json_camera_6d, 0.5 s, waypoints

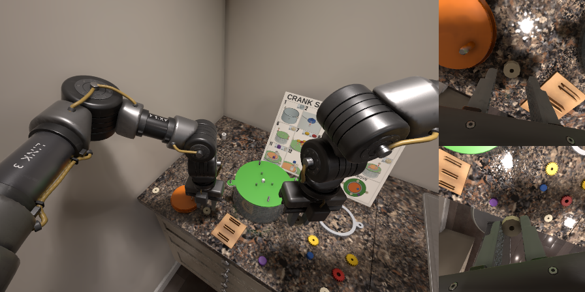R 182 170 483, 0 72 69, 100 -4 4, 23. L -43 197 696, 0 72 69, 98 15 -15, 40. Base. Camera 673, 0 -72 -69
{"right": {"position": [0.182, 0.170, 0.483], "rotation": [-0.051, -0.688, 0.723, 0.999, -0.037, 0.036], "gripper": 0.023}, "left": {"position": [-0.043, 0.197, 0.696], "rotation": [0.213, -0.673, 0.708, 0.977, 0.147, -0.155], "gripper": 0.040}, "base": [0.000, 0.000, 0.000]}

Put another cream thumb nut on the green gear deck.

{"right": {"position": [0.183, 0.170, 0.483], "rotation": [-0.051, -0.688, 0.724, 0.999, -0.035, 0.037], "gripper": 0.000}, "left": {"position": [-0.042, 0.220, 0.719], "rotation": [0.214, -0.675, 0.707, 0.977, 0.147, -0.155], "gripper": 0.040}, "base": [0.000, 0.000, 0.000]}
